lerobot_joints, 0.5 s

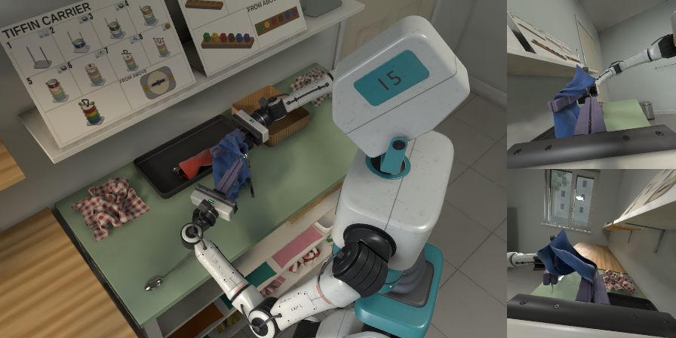R joints 85 53 -104 97 21 25 -122, 562 -45 977, 37 92 -9, 93 -37 2, 3. L joints 30 15 -24 82 -58 71 -82, 479 -36 965, -6 -98 19, -100 5 -6, 2. Torso joints 289. Base. Camera 51 764 1942, 29 -61 -74, -90 -43 0
{"right_j1.pos": 85.1, "right_j2.pos": 52.5, "right_j3.pos": -103.9, "right_j4.pos": 97.3, "right_j5.pos": 20.9, "right_j6.pos": 24.8, "right_j7.pos": -122.0, "right_grip.pos": 2, "left_j1.pos": 29.8, "left_j2.pos": 15.5, "left_j3.pos": -23.8, "left_j4.pos": 82.2, "left_j5.pos": -58.3, "left_j6.pos": 70.5, "left_j7.pos": -82.0, "left_grip.pos": 1, "t1.pos": 289.4, "forward.pos": 0.0, "left.pos": 0.0, "turn_left.pos": 0.0}

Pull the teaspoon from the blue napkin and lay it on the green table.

{"right_j1.pos": 82.9, "right_j2.pos": 51.9, "right_j3.pos": -102.5, "right_j4.pos": 97.7, "right_j5.pos": 21.2, "right_j6.pos": 23.7, "right_j7.pos": -123.6, "right_grip.pos": 0, "left_j1.pos": 29.9, "left_j2.pos": 15.4, "left_j3.pos": -23.9, "left_j4.pos": 81.9, "left_j5.pos": -58.2, "left_j6.pos": 71.2, "left_j7.pos": -82.4, "left_grip.pos": 0, "t1.pos": 289.4, "forward.pos": 0.0, "left.pos": 0.1, "turn_left.pos": 0.0}
